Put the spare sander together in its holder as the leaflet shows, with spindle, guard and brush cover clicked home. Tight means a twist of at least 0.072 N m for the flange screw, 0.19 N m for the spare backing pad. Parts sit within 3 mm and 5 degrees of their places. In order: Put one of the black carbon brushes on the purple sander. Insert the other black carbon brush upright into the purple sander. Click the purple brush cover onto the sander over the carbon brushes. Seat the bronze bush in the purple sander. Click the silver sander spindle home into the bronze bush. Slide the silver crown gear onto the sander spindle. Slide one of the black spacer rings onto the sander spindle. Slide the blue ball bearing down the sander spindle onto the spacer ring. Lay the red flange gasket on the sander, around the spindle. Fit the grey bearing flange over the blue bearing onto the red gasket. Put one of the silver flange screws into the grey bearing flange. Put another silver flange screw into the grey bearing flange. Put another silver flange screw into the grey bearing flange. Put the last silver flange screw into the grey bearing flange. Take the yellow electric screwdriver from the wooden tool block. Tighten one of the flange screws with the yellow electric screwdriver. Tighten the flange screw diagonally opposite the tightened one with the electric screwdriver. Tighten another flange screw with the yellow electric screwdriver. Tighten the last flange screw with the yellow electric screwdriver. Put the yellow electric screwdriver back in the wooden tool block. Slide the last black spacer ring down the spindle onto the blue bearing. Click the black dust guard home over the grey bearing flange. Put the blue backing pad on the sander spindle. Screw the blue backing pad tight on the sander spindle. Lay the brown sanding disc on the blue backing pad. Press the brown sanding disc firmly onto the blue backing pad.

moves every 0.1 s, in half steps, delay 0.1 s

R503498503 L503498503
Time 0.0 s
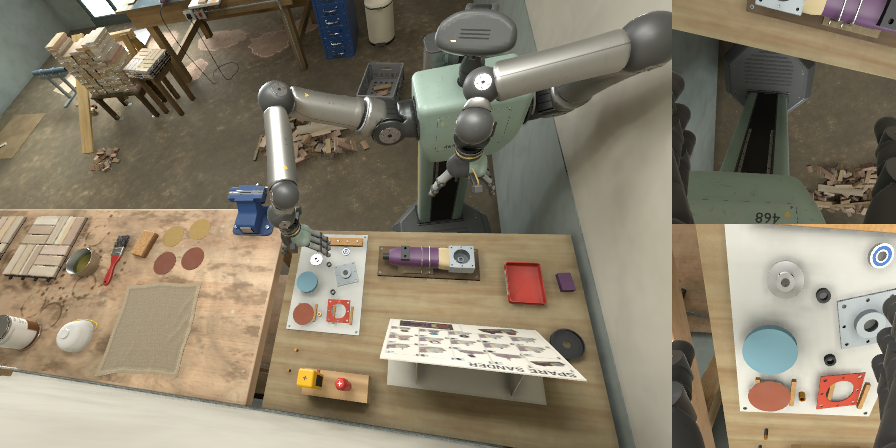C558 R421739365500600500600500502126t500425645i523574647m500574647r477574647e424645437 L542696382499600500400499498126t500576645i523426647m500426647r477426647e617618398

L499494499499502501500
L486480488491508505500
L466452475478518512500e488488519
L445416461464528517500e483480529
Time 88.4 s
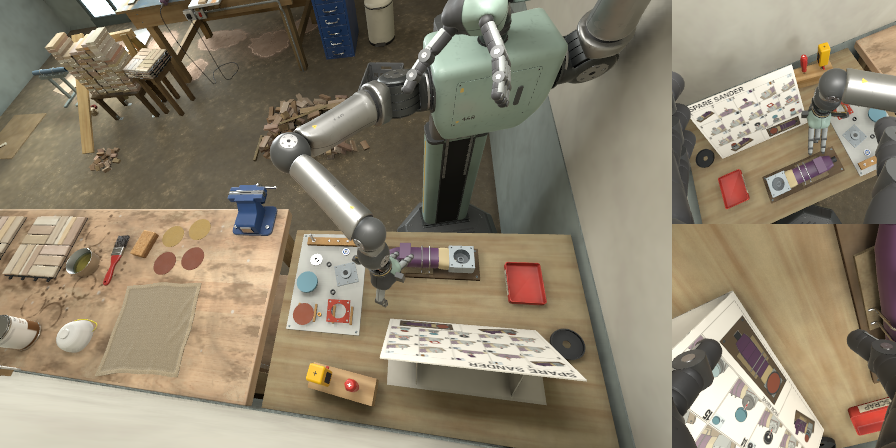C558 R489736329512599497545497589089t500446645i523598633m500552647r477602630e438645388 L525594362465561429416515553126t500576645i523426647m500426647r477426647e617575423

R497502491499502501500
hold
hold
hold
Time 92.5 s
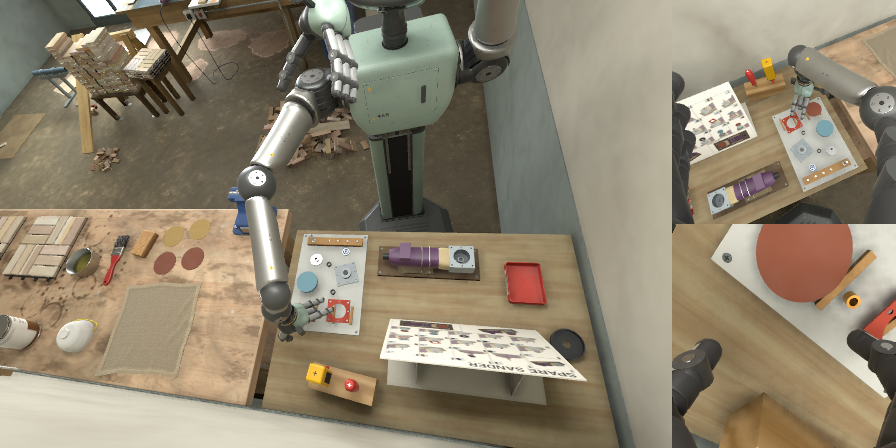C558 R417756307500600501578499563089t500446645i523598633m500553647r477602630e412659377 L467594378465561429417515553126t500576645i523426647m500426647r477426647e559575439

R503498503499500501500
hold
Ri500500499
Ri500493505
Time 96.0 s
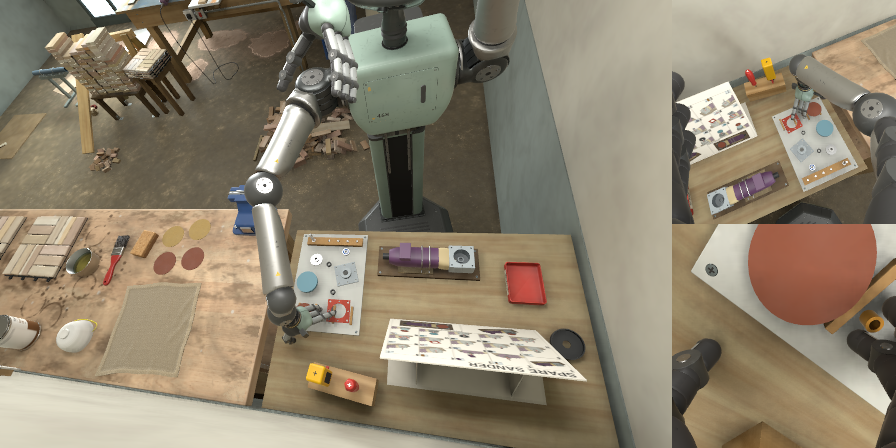C558 R417766307500600500578500562090t500445645i523573646m500553647r477602630e413664376 L467594378465561429417515553126t500576645i523426647m500426647r477426647e559575439

Ri500493501
hold
Ri500495500
Ri500495499
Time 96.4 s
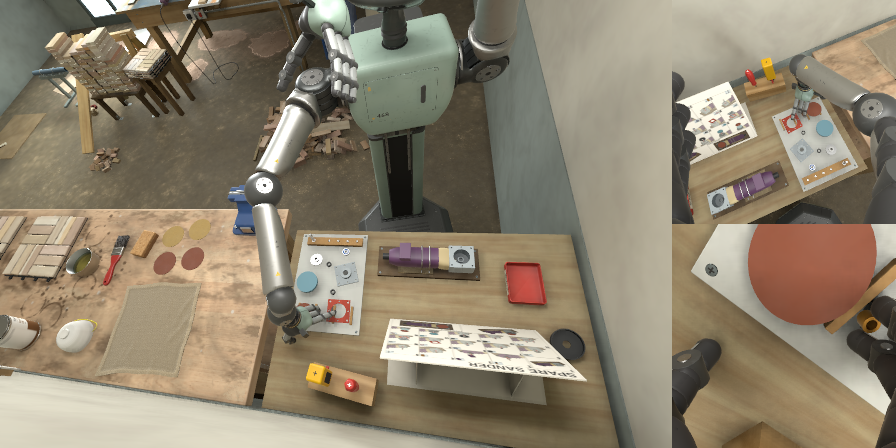C558 R417766307500600500578500562090t500445645i523566647m500552647r477602630e413664376 L467594378465561429417515553126t500576645i523426647m500426647r477426647e559575439

Ri500495499
Ri500496500
hold
Ri500498502
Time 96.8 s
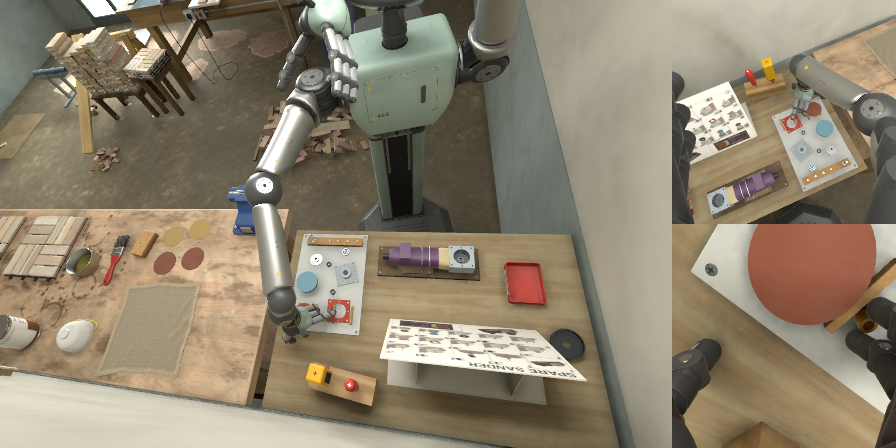C558 R417766307500600500578500562089t500445645i523563646m500551647r477602630e413664376 L467594378465561429417515553126t500576645i523426647m500426647r477426647e559575439

R504486504
R511464506
R533448513e484460506
R570444525499502499500e483456508 Le497502497
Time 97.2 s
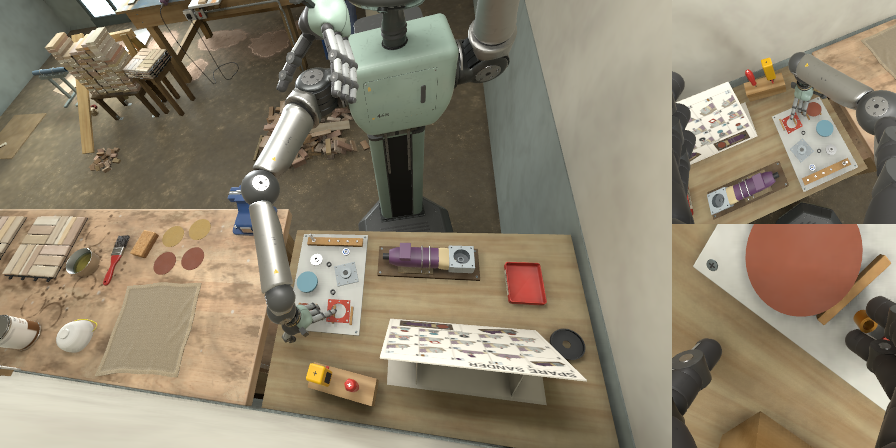C558 R417763307500600500578500562088t500445645i523563647m500551647r477602630e412662377 L467594378465561429417515553126t500576645i523426647m500426647r477426647e559575439

R598450538499502499500
R615456538499502499500
R622472543499502499500
R624470540
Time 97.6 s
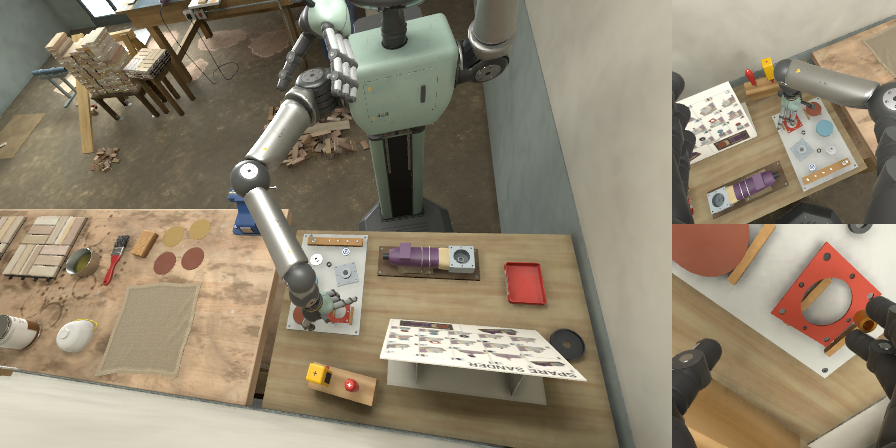C558 R440752315501600498579500561088t500445645i523563647m500551647r477602630e408654378 L467594378465561429417515553126t500576645i523426647m500426647r477426647e559575439

R620474541499504499500e535486484
R622476540497504497500e542474483
R624480543497502497500e550480481
R624482546499502499500e557490479
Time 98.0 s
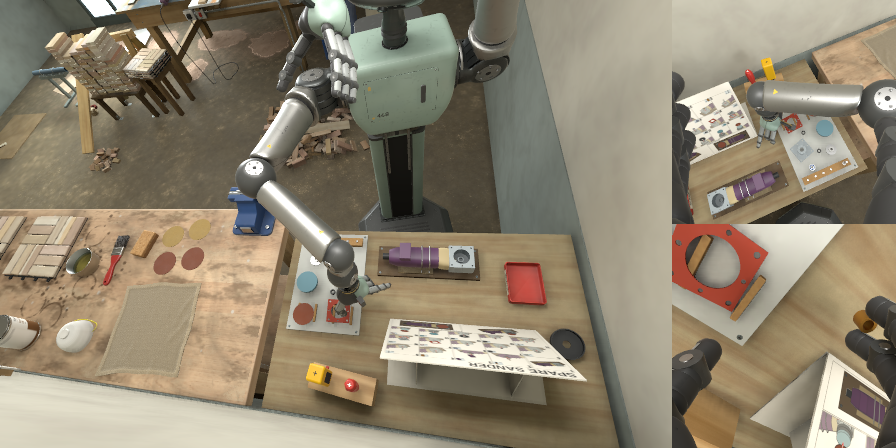C558 R466747324502600496581501559088t500445645i523563647m500551647r477602630e414650376 L467594378465561429417515553126t500576645i523426647m500426647r477426647e559575438

R623482541497504497500e566488480
R622486540497504497500e576478482
R620488541
R624488543499502499500
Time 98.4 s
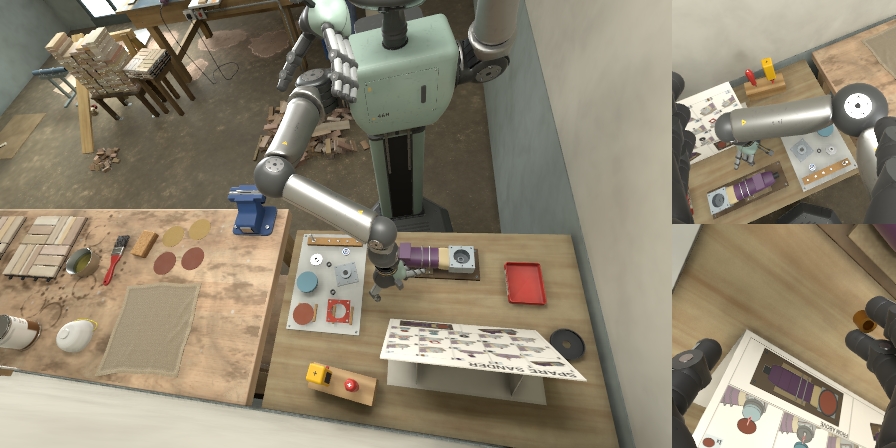C558 R493744333503600494582501557088t500445645i523563647m500551647r477602630e428647372 L467594378465561429416515553126t500576645i523426647m500426647r477426647e559575439

R624492543497502497500
R624494543497502497500
R613502540e598504499
R601508535499502499500e590510503
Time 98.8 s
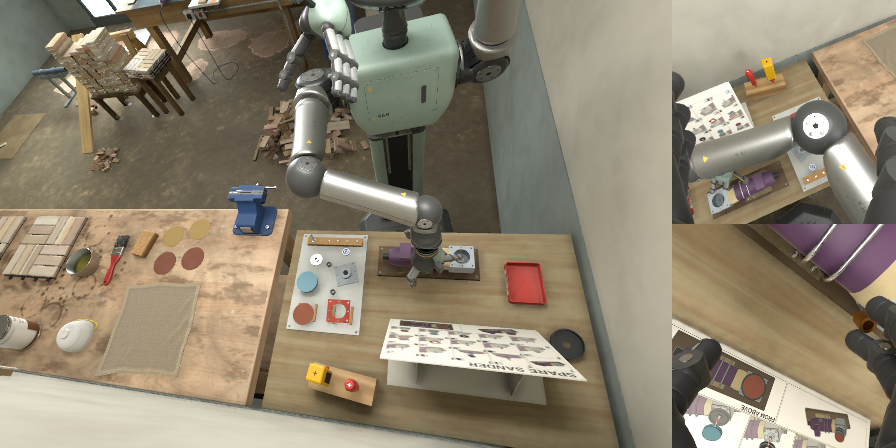C558 R520743342504600493583500556088t500445645i523563647m500551647r477602630e448648369 L467594378465561429416515553126t500576645i523426647m500426647r477426647e559575439

R580514527e571516505
R547520519499500499500
R522518509
R506508503499500499500
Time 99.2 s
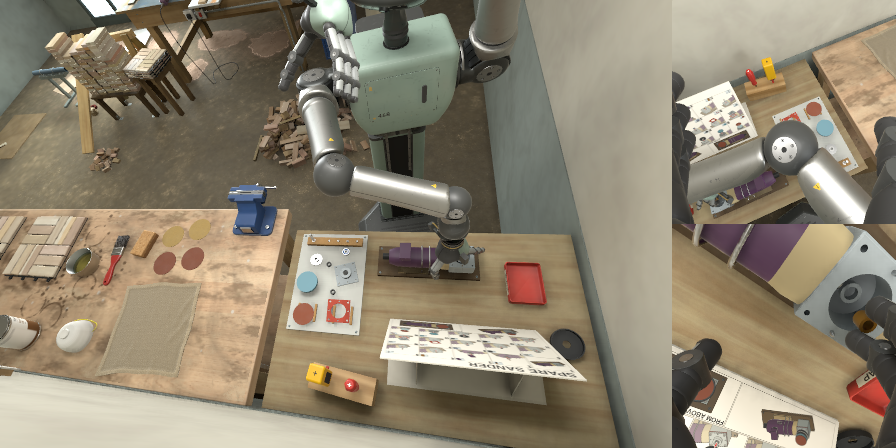C558 R534747347505600493583500555088t500445645i523562647m500551647r477602630e463650370 L467594378465561429416514553126t500576645i523426647m500426647r477426647e559575439

hold
hold
hold
hold
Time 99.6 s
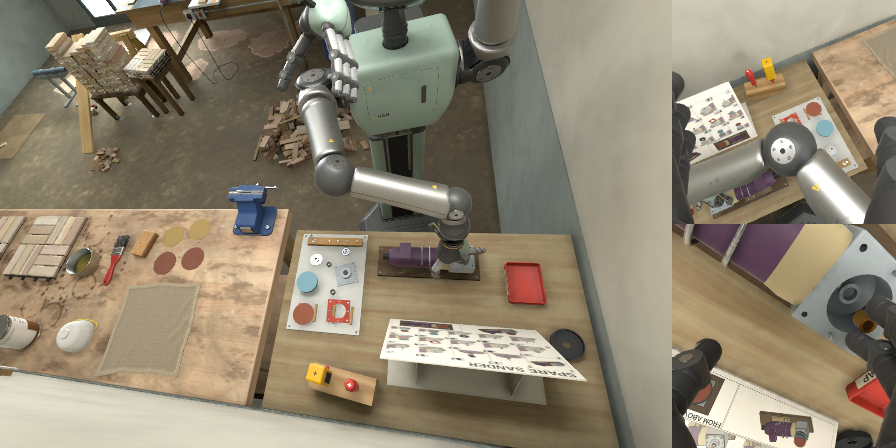C558 R534747347505600492583500555088t500445645i523562647m500551647r477602630e464651370 L467594378465561429417515553126t500576645i523426647m500426647r477426647e559575439

hold
R499498501
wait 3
R503504503504502510500e538492508
R506508503508502517500e567486517
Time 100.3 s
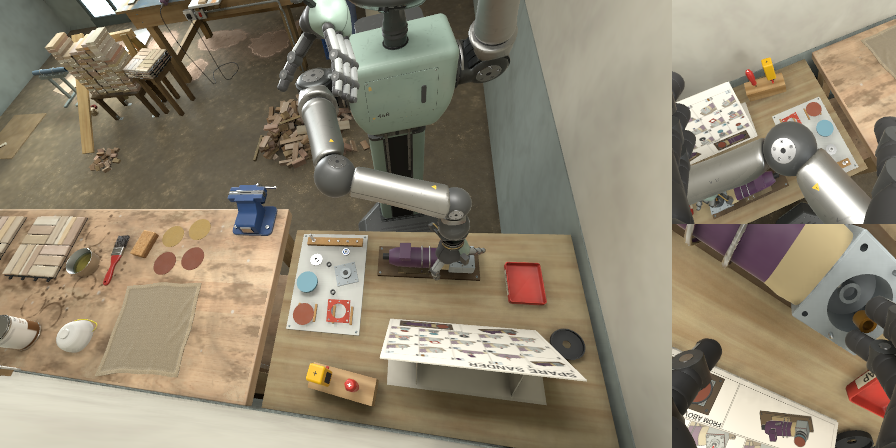C558 R534747346505600492583500555088t500445645i523562647m500551647r477602630e464651370 L467594378465561429416515553126t500576645i523426647m500426647r477426647e559575439

R508506503511500520500
R507508502511500517500
R503516503505500512500
R500526503
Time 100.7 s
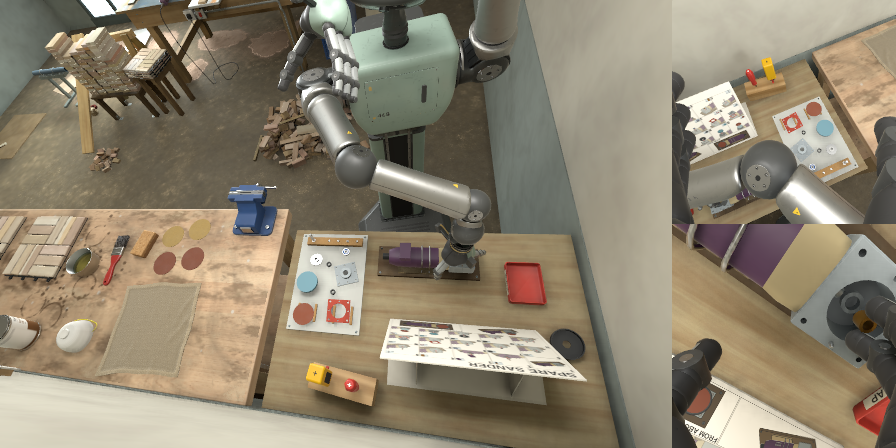C558 R535749347492600499583507555088t500445645i523562647m500551647r477602630e478650374 L467594378465561429416515553126t500576645i523426647m500426647r477426647e559575439

R497526503
R497520503
R499510501
R500504503
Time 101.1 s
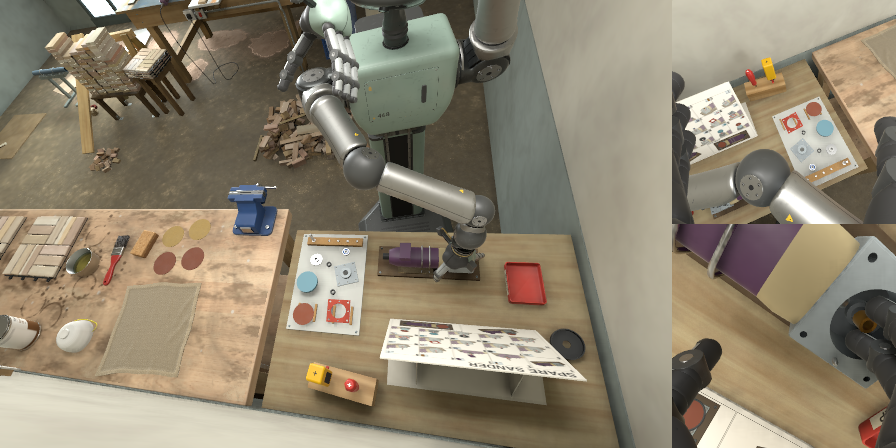C558 R535755347490599500583509555088t500445645i523562647m500551647r477602630e481653375 L467594378465561429417515553126t500576645i523426647m500426647r477426647e559575439

hold
hold
hold
R499500501
R500502503
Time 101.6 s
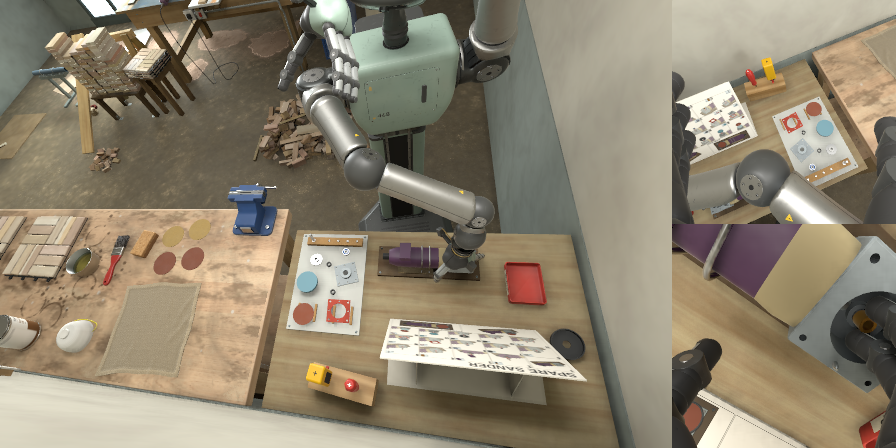C558 R535756347490599500583509555088t500445645i523562647m500551647r477602630e481654375 L467594378465561429416515553126t500576645i523426647m500426647r477426647e559575439

R500502503
hold
hold
Ri500506500m500495500
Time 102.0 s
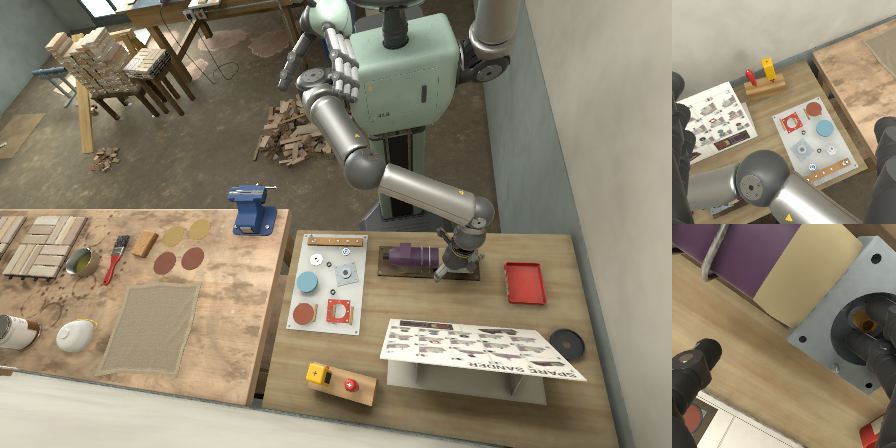C558 R535756347490599500583509555088t500445645i523562647m500551647r477602630e481654375 L467594378465561429416514553126t500576645i523426647m500426647r477426647e559575439

Ri500505500m500492500
Ri500504501m500489499
Ri500503500m500496500
Ri500501500m500502500
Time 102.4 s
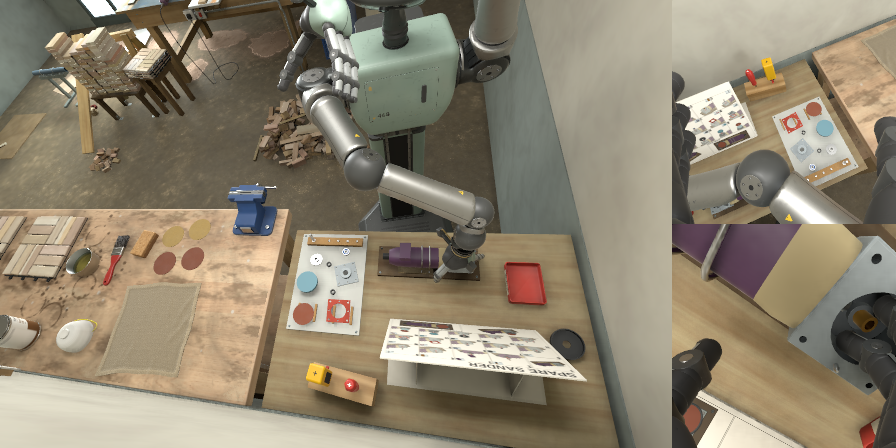C558 R535756347490600500583508555080t500445645i523568647m500543646r477602630e481654375 L467594378465561429416515553126t500576645i523426647m500426647r477426647e559575439

Rm500507501
hold
Ri500500499m500503500
Rm500499500
hold
Ri500501500
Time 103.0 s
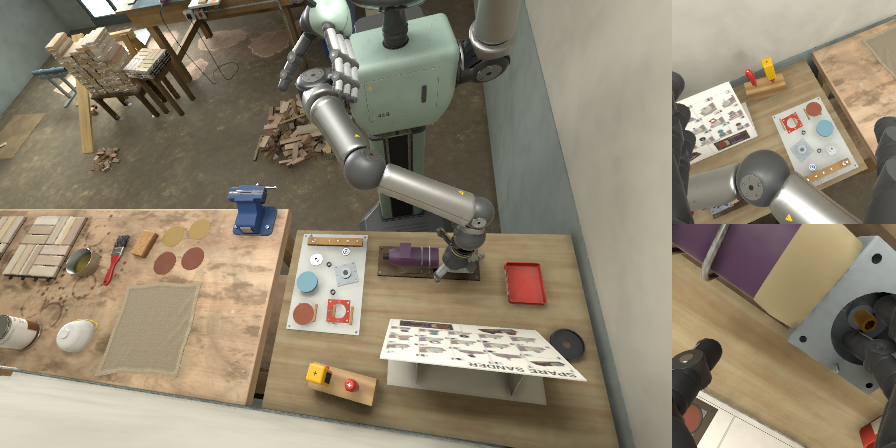C558 R535756347490600500583509555085t500446645i523569647m500548647r477602630e481654375 L467594378465561429416515553126t500576645i523426647m500426647r477426647e559575439

hold
R500496503
R499482501
R499468501500500497500
R497466503502500487500
R497470503501502480500
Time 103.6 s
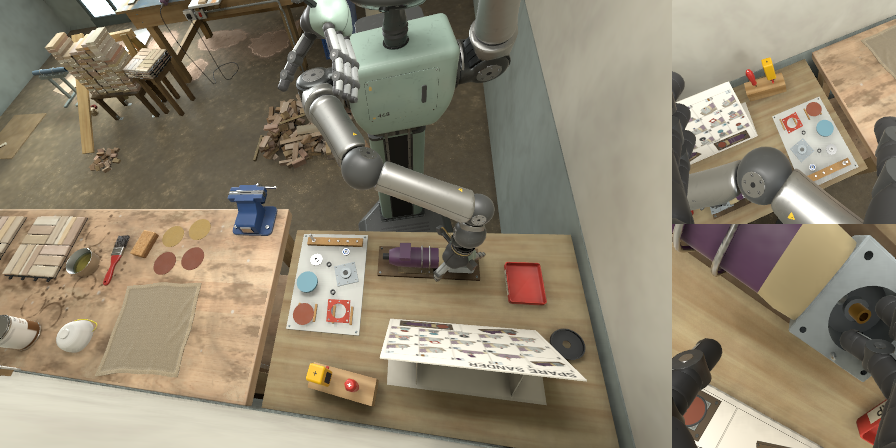C558 R536752347492600500583507555085t500446645i523569647m500548647r477602630e480652374 L467594378465561429416514553126t500576645i523426647m500426647r477426647e559575439

R496482501501502486500
hold
hold
hold
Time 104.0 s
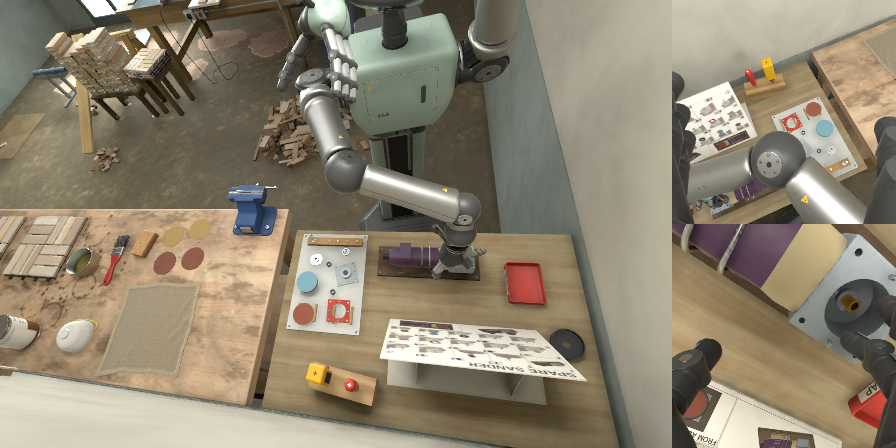C558 R535749347500600500584499555085t500446645i523569647m500548647r477602630e471650372 L467594378465561429417515553126t500576645i523426647m500426647r477426647e559575439

hold
hold
Ri500511497
Ri500519492
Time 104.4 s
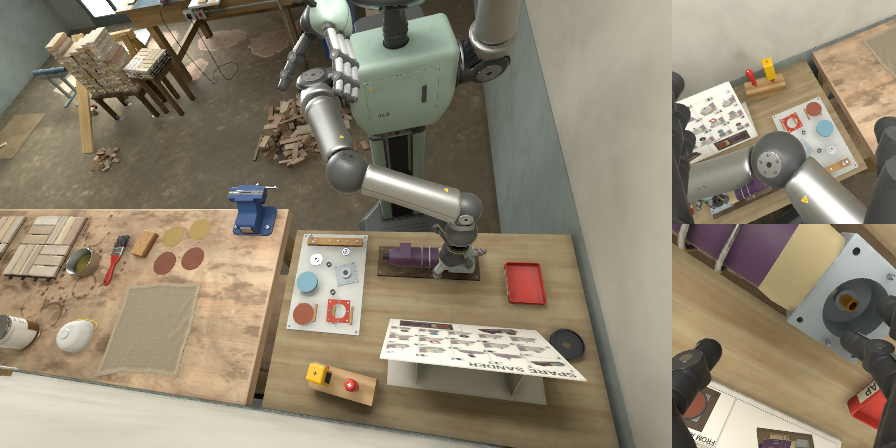C558 R535749347500600500584500554085t500446645i523569647m500548647r477602630e471650372 L467594378465561429416514553126t500576645i523426647m500426647r477426647e559575439

Ri500520490
Ri500520488
Ri500514491
hold
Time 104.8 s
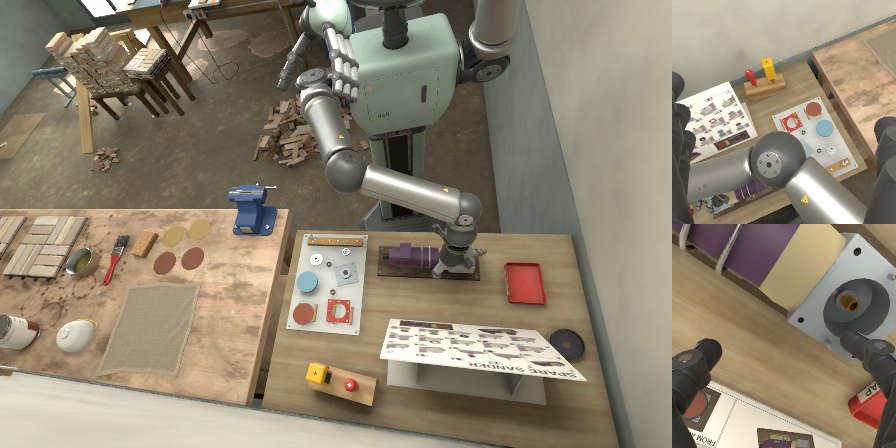C558 R535749347500600501584500554084t500446645i523589638m500548647r477602630e471650372 L467594378465561429416515553126t500576645i523426647m500426647r477426647e559575439

Ri500507495
hold
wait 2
R505508514
R509518527
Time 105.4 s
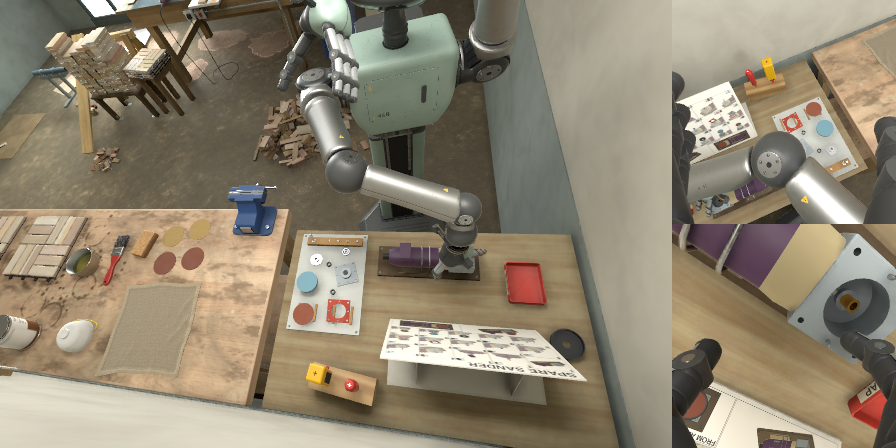C558 R535749347500600501584500554085t500445645i523601630m500548647r477602630e471650372 L467594378465561429416515553126t500576645i523426647m500426647r477426647e559575439

R506524524497500500500
R504522513
R500516506
R497510503
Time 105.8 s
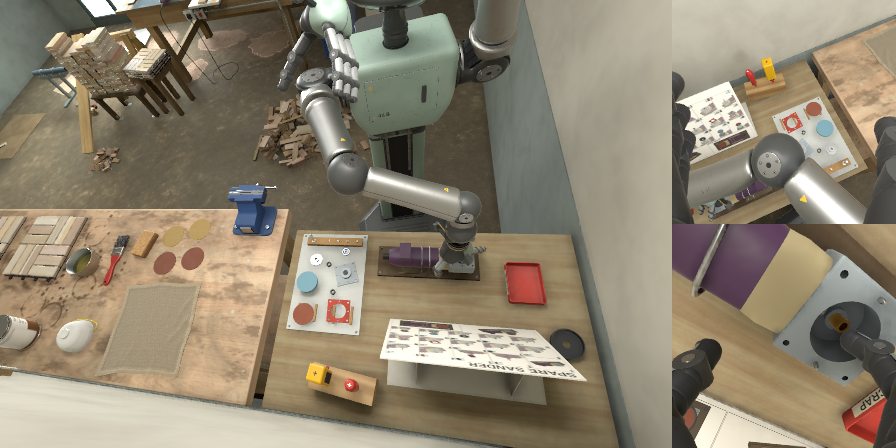C558 R537754351500600499584500554085t500445645i523601630m500548647r477602630e472653372 L467594378465561429416515553126t500576645i523426647m500426647r477426647e559575439

R497504500
R499502501
R497500503
Rm500500499
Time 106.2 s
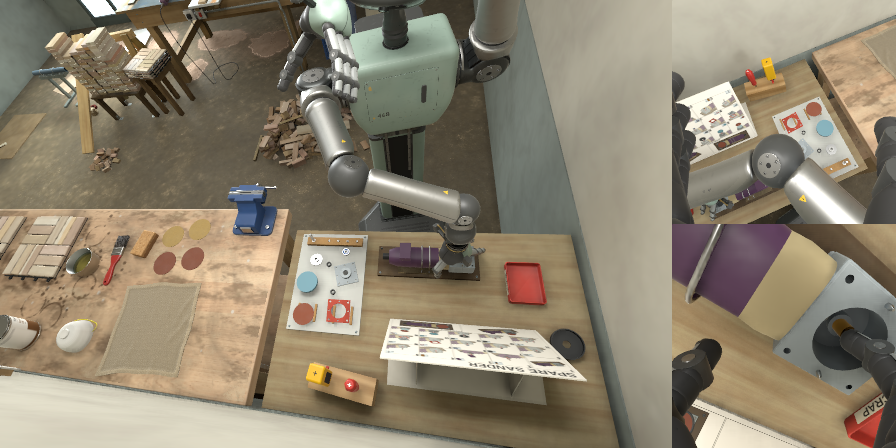C558 R536755351500600499584500554085t500445645i523601630m500548647r477602630e471654372 L467594378465561429416515553126t500576645i523426647m500426647r477426647e559575439

Rm500499499
R496498501
hold
hold
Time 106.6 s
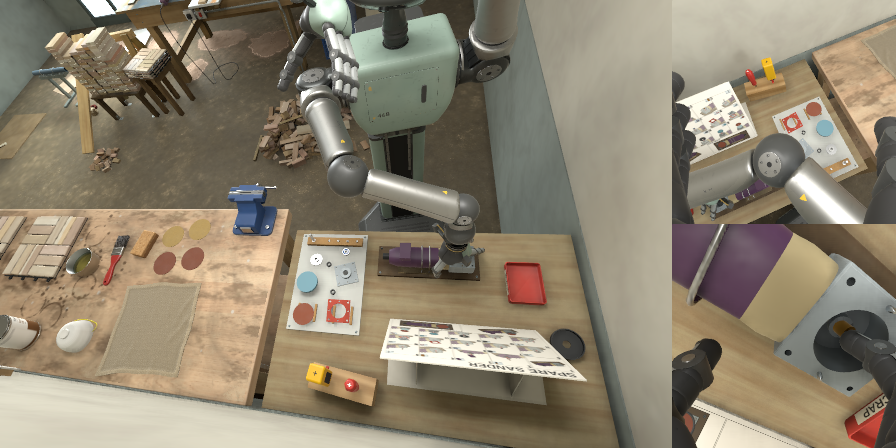C558 R536755351500600499584500554084t500445645i523601630m500547646r477602630e471654371 L467594378465561429416515553126t500576645i523426647m500426647r477426647e559575439

R499498501m500500501
R497498503
R497500503
R499502501
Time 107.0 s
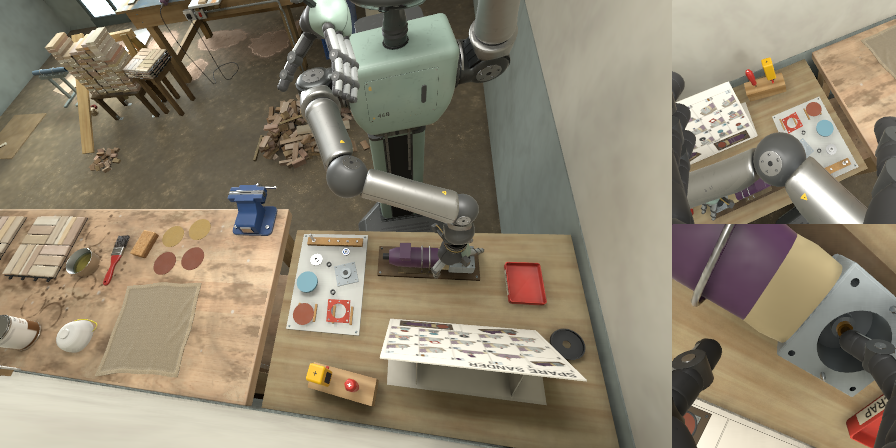C558 R535755351500600499584500554084t500445645i523601630m500547647r477602630e470654371 L467594378465561429416515553126t500576645i523426647m500426647r477426647e559575439

hold
R500500503
hold
hold
R500488503
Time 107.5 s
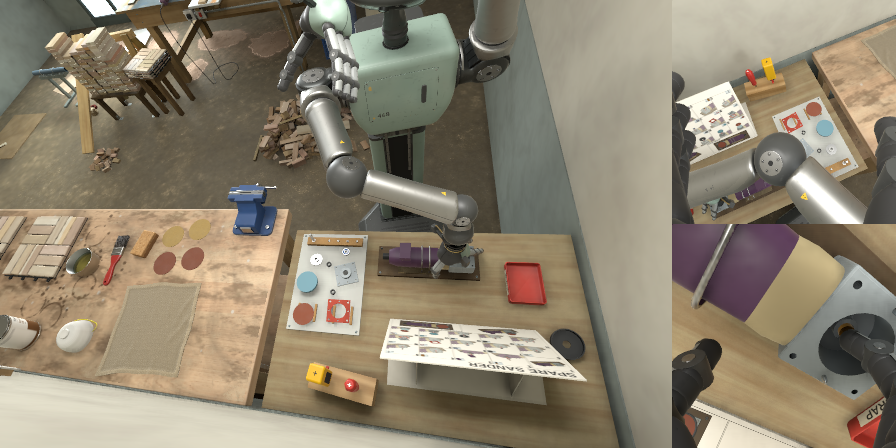C558 R535756351500600499584500554084t500445645i523601630m500547647r477602630e470655371 L467594378465561429416515553126t500576645i523426647m500426647r477426647e559575439

R500478503
R499470501e499478501
R499470501503500500500e503476503
R501480501e501488501
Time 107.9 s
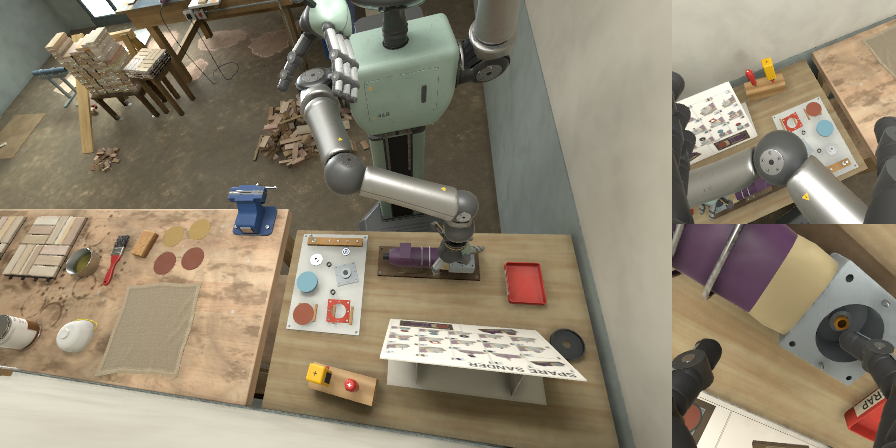C558 R535751351500600500584500554084t500445645i523601630m500547647r477602630e470652371 L467594378465561429417515553126t500576645i523426647m500426647r477426647e559575439

hold
hold
hold
R480482508t500504500i500501499m500499499
R456466517500498500500t500507500m500496499
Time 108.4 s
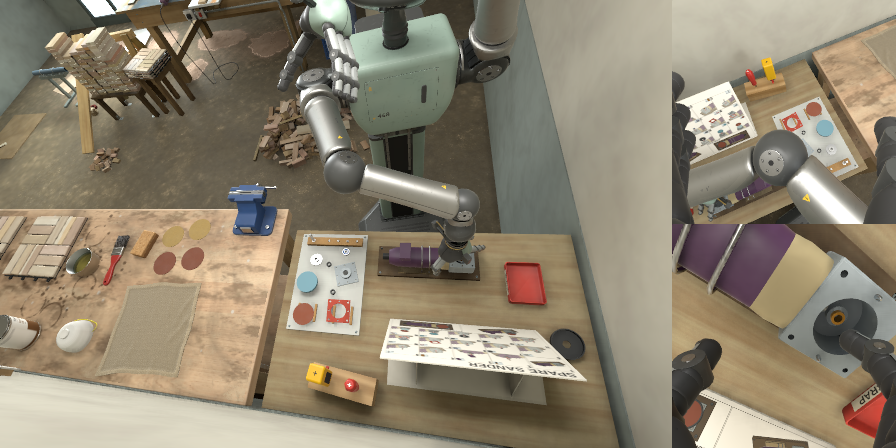C558 R535750351500600501584499554084t500445645i523601630m500547647r477602630e470650372 L467594378465561429416515553126t500576645i523426647m500426647r477426647e559575439

R428458526t500511500m500492500e418462491
R405458533t500512500m500490500e402446498
R394464536501498499500t500510500m500488500e392452504
R387468540t500507500m500488500e381468510
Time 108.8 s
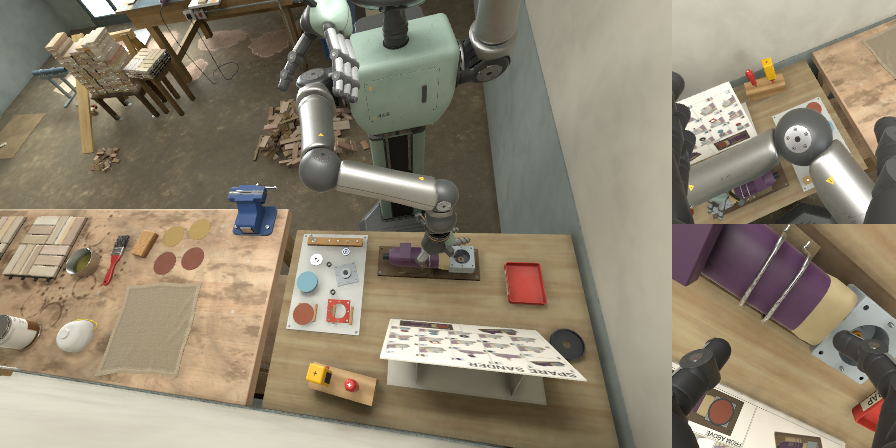C558 R521742355501600500583499555069t500454645i523602629m500541647r477602630e454642370 L467594378465561429417515553126t500576645i523426647m500426647r477426647e559575439

R388476538501496499500t500506500m500488500e385480517
R388480538501496499500t500508500m500488500e384482525
R388486538503498500500t500510500m500489500e390492531
R388488538503498500500t500512500m500495500e390496540
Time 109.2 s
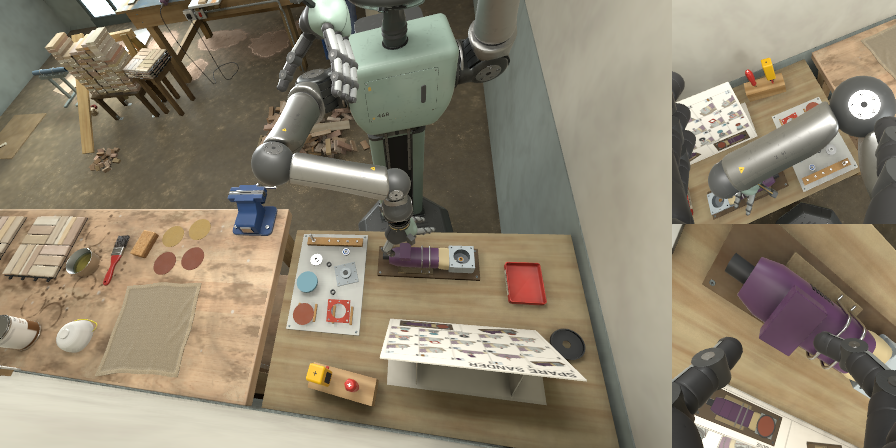C558 R497737363502600500582498557048t500462645i523602629m500527647r477602630e428636374 L467594378465561429417515553126t500576645i523426647m500426647r477426647e559575439

R390494540504496499500t500512500m500496500e391500550
R388498538t500503500e390504558
R388502538501498499500t500508498i500498502m500484495r500499501e391512568
R390504540501496499500t500501500i500501500m500499500r500500499e397518577
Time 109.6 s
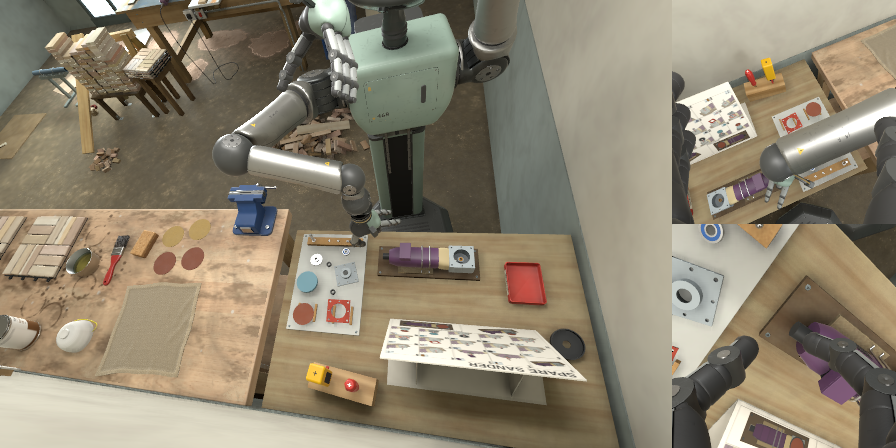C558 R471735371504600502581496559030t500473645i523602629m500521646r477602630e403636385 L467594378465561429417515553126t500576645i523426647m500426647r477426647e559575439

R392510540503496500500t500505500e405524583
R392514537t500502500i500501500m500502501r500501499e413532589
R391518538501498501500t500512496i500496504m500484493r500499500e417538599
R395522537501496499500t500500501i500499500m500502500r500503497
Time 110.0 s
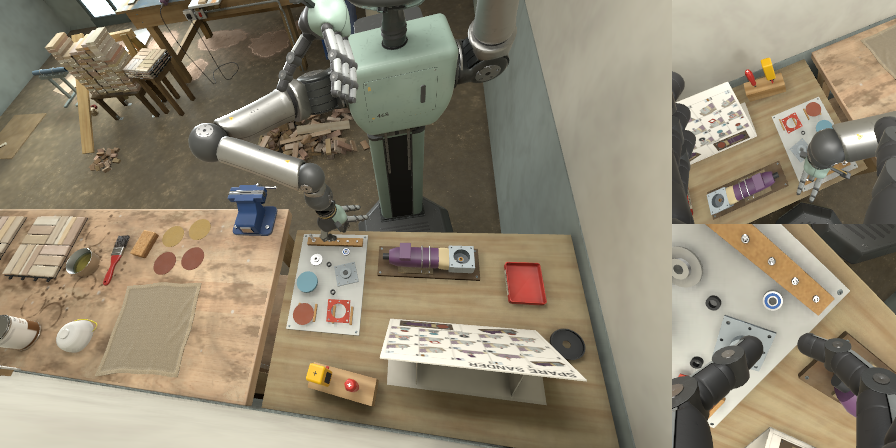C558 R447738379505600503579494561024t500476645i523603629m500518646r477599632e380641404 L467594378465561429417515553126t500576645i523426647m500426647r477426647e559575438

R404526535t500500501m500506502r500504496
R412526532t500497502i500503497r500502498
R437522523i500502498r500502498
R460518515r500502498
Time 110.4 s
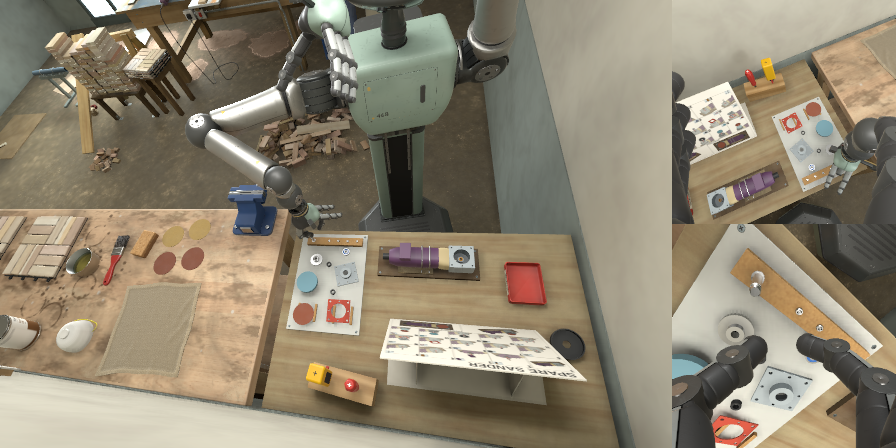C558 R427743385506600504578493562020t500479644i523599633m500516646r477598633e367652427 L466594378465561429417515553126t500576645i523426647m500426647r477426647e559575438

R481510509r500503498
hold
Ri500503498r500504497
R501498501r500505496
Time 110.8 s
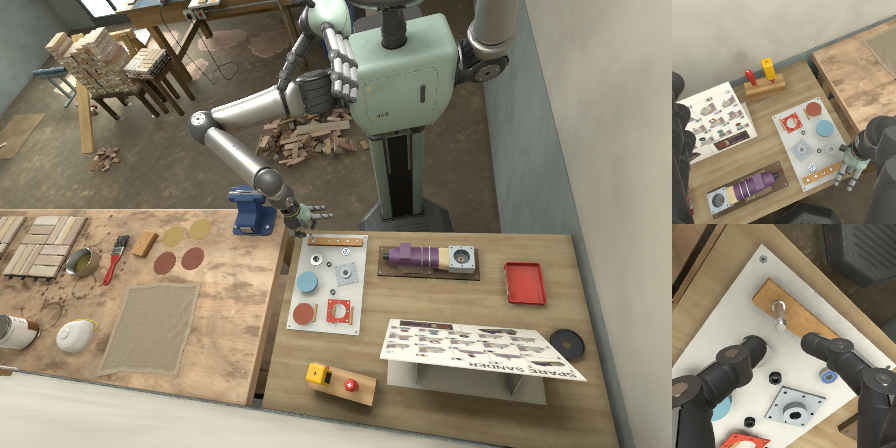C558 R419746388506600504578493562024t500478645i523598633m500520647r477598633e365655433 L467594378465561429416515553126t500576645i523426647m500426647r477426647e559575438

R501500501i500504496
R501512501500500500500i500503497
R503526503
R503534503
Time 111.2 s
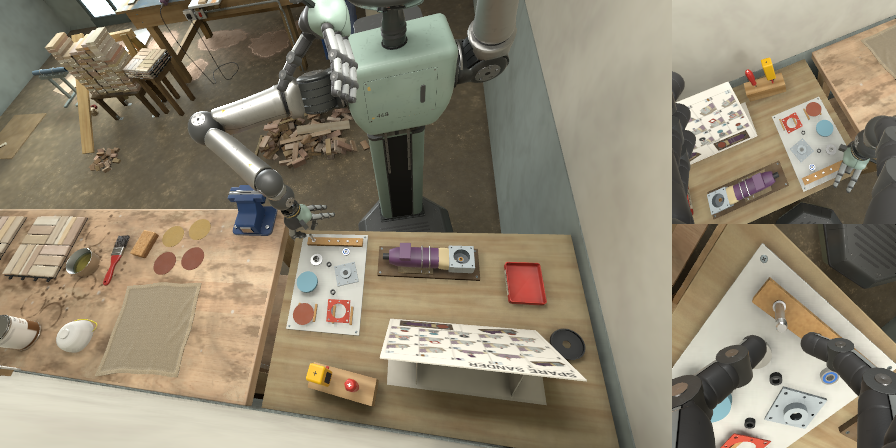C558 R419747388505600504578494562024t500478645i523600631m500520647r477602630e365655432 L467594378465561429417515553126t500576645i523426647m500426647r477426647e559575438

R504534502i500501499
R503526503501500499500
R501518504
R503508503
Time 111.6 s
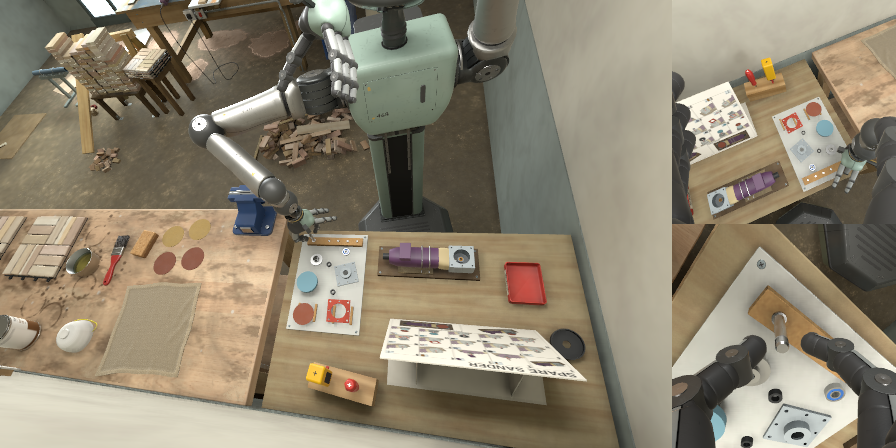C558 R419755388506600505578493562024t500478645i523602629m500520647r477603629e365656430 L467594378465561429417515553126t500576645i523426647m500426647r477426647e559575438

R501502501
R501498501
hold
hold
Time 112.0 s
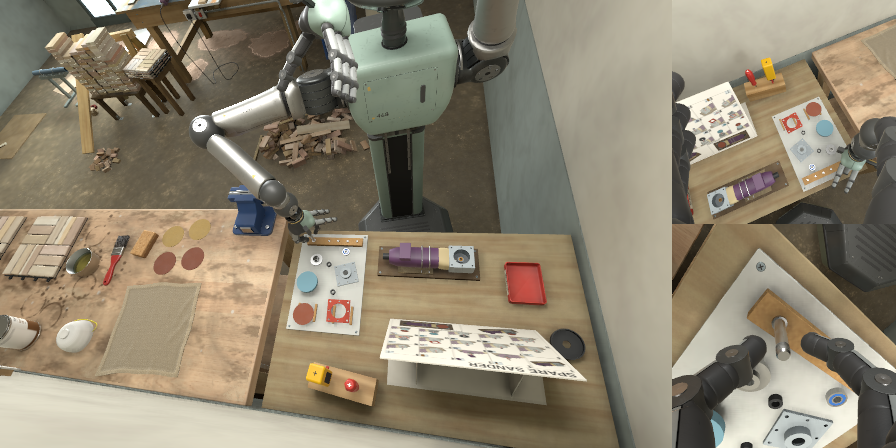C558 R419756388506600505578492562024t500478645i523602629m500520647r477603629e365657430 L467594378465561429417515553126t500576645i523426647m500426647r477426647e559575438

hold
R504498502
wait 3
R503496503499500501500t500503500m500496500
Rt500505500m500495500
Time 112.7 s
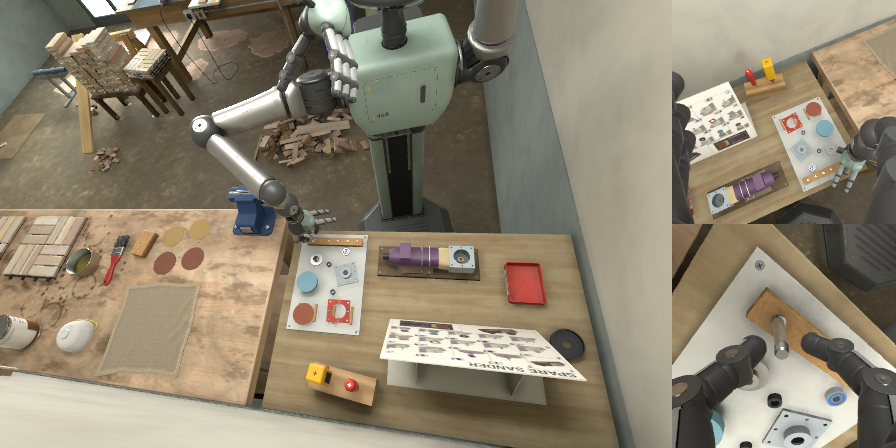C558 R419756388506600505578492562024t500478645i523602629m500520647r477603629e365657430 L467594378465561429417515553126t500576645i523426647m500426647r477426647e559575438

Rm500495500
Rt500505500m500495500
Rt500505500m500495500
Rt500505500m500495500
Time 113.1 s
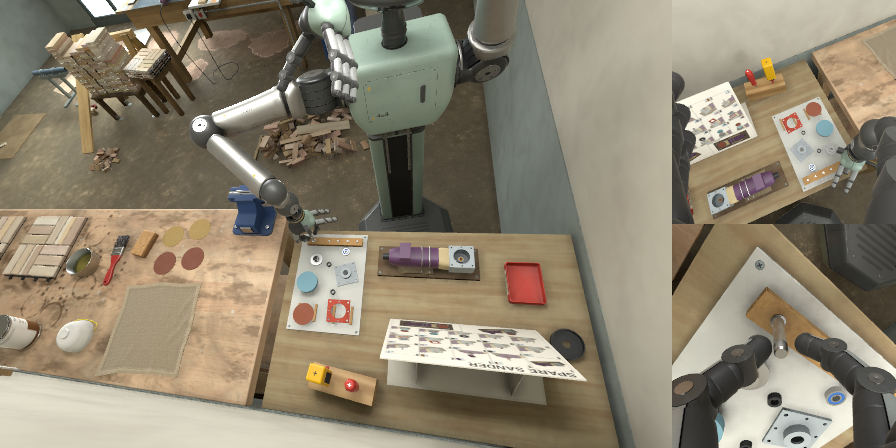C558 R420756388505600504578493562015t500483645i523602629m500515647r477603629e365657430 L467594378465561429417515553126t500576645i523426647m500426647r477426647e559575438

Rt500505500m500494500
Rt500505500m500494500
Rt500505498i500499501m500492496r500499500
Rt500514493i500496504m500478488r500497503
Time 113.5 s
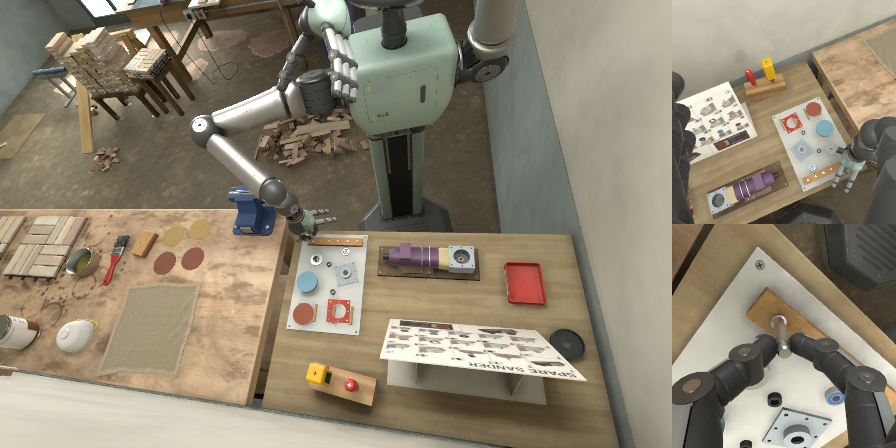C558 R420756388505600504578493562006t500487646i523602629m500511648r477603629e365657430 L467594378465561429417515553126t500576645i523426647m500426647r477426647e559575438

Rt500523487i500494505m500465477r500494505
Rt500525485i500494505m500463474r500494505
R501498501t500525486i500494505r500493506
Ri500494505r500494505
